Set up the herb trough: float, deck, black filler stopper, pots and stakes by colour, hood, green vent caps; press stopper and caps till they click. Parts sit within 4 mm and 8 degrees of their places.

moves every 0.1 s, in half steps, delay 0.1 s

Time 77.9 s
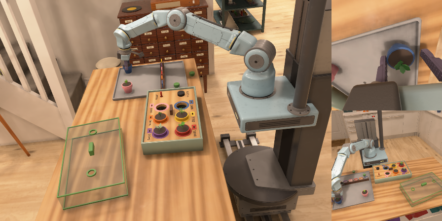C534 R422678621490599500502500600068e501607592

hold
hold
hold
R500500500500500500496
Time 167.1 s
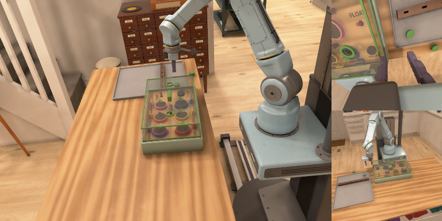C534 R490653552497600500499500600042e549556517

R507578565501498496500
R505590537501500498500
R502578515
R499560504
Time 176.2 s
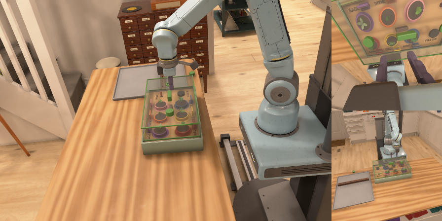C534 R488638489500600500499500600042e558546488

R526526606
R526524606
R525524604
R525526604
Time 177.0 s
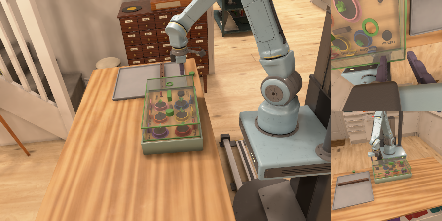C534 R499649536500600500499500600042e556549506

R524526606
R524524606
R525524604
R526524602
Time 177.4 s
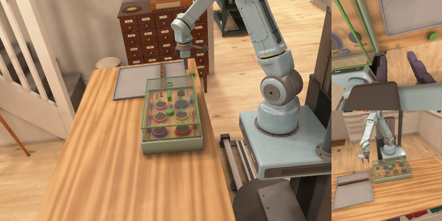C534 R504655559500600500499500600042e554554518

R526526606
R524528601
R523536597
R521558582
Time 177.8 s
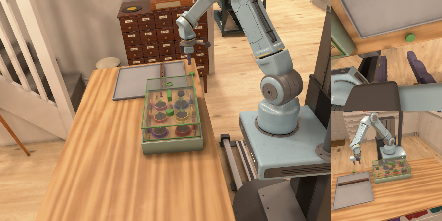C534 R510660582500600500499500600042e554562532

R514576557
R507574531
R502558509
R499530498
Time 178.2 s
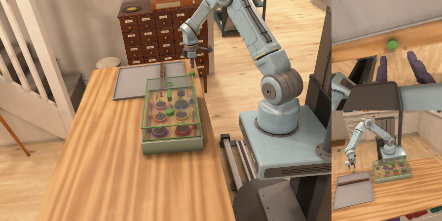C534 R513675596500600500499500600042e551573545

hold
R500502500
R500500500
hold
R500500500500498500500
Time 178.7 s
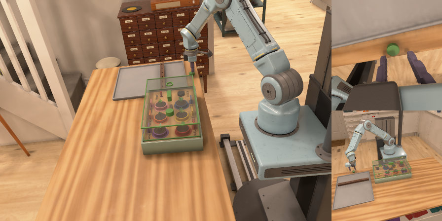C534 R513679596500600500499500600042e550575547

hold
R500500500
R498502499
R495514496
R493526496
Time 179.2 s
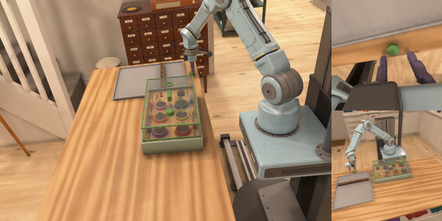C534 R513679596500600501498499600042e550575547

R496526501
R499520504
hold
R499502502
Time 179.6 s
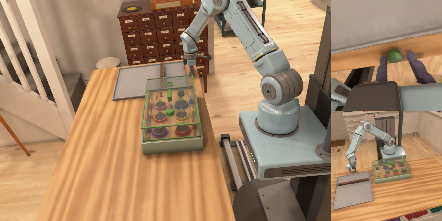C534 R512685596500600500498500600042e548578549

R499500502500500500476
R500500500
hold
hold
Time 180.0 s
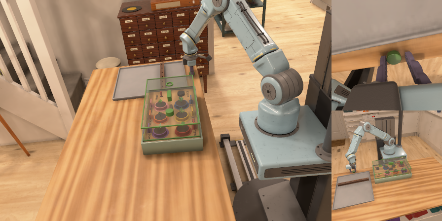C534 R512685596500600500498500600032e548578549

hold
hold
hold
hold
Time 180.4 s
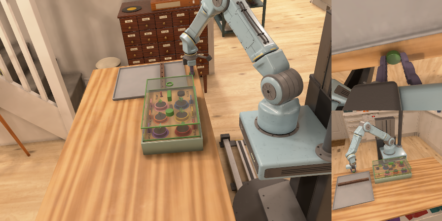C534 R512685596500600500498500600028e548578549

R500476500
R499448498
R494426486
R487420469
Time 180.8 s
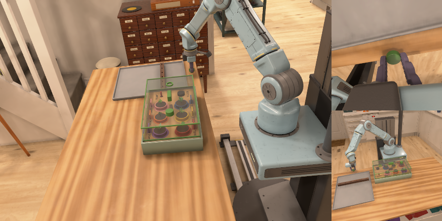C534 R512675595500600500498500600028e550573544

R478434443
R469454424
R464462414
R466462412
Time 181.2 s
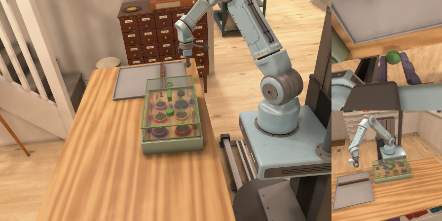C534 R505662579500600501498499600028e550563531

R467464415
R465466414
R464464412e504474451
R465464414
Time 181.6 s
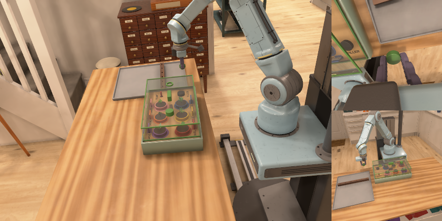C534 R499656562500600501498499600028e550558522

R465464414
R464464414
R466464412
R466468412498502499500
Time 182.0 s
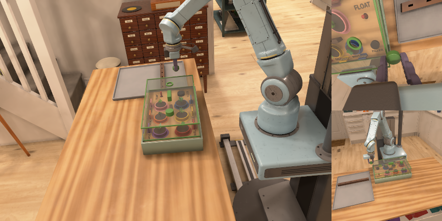C534 R490646540500600501498499600028e551552508

R467482417
R468502426500500500500
R479520452
R492532479
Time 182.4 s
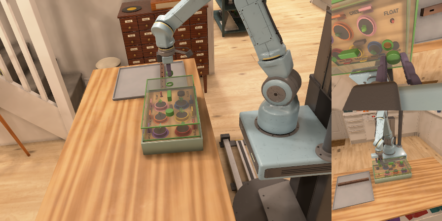C534 R484645525500600501499499600028e550551503

R499524498
R500512500
hold
hold
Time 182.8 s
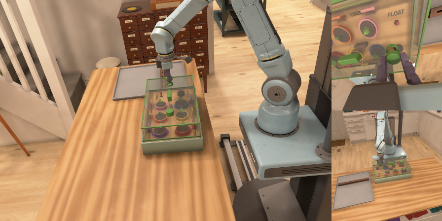C534 R484650524500600500499500600028e547552504

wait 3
R500510500
R498520499
R498520499
R500518500
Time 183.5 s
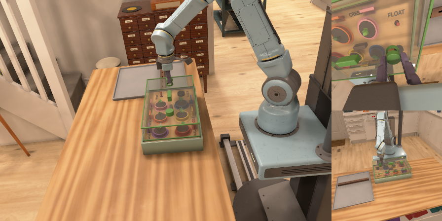C534 R484652524500600500499500600028e545553504

R502516501
R500516500
R500518500
R500524500
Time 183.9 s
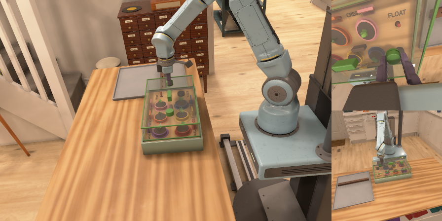C534 R484654524500600501499499600028e544553505

R500526500
R500522500
R500512500
R500502500
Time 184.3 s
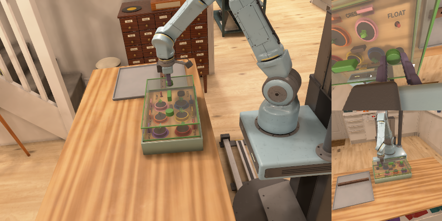C534 R484655524500600502499498600028e544553504

R500500500
hold
hold
R500500500498500499510
hold
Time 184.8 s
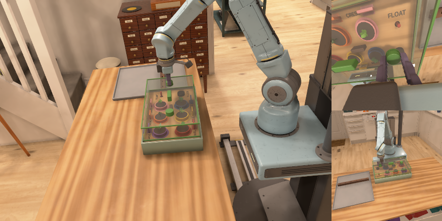C534 R484655524500600501499499600030e545553505

hold
R500500500
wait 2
R501494498
R501486498
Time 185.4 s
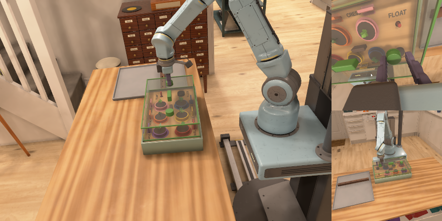C534 R484654524500600500499500600038e545553505

R501468498
R502450499500500500534
R521430500
R541422502
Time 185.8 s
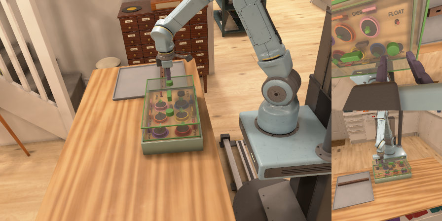C534 R485646524500600500499500600044e548551503

R558426503
R566434503
R558452503
R541466502
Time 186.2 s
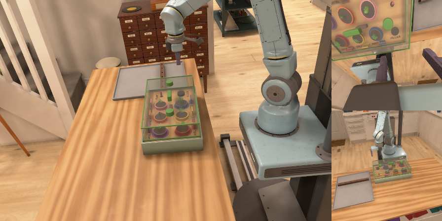C534 R497630524500600500499500600072e563545495

R520484502
R506496502
hold
hold
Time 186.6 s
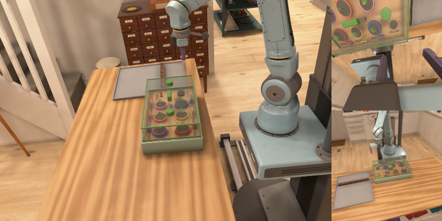C534 R501627525500600500499500600072e568544492

hold
hold
hold
hold
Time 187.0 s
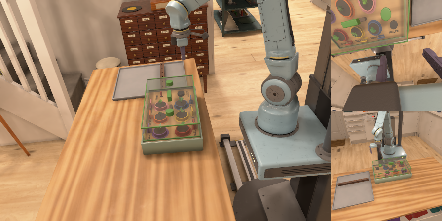C534 R501627525500600500499500600072e568544492

hold
hold
hold
hold
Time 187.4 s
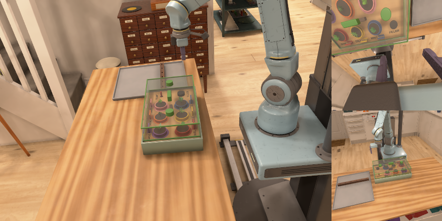C534 R501627525500600500499500600072e568544492

done
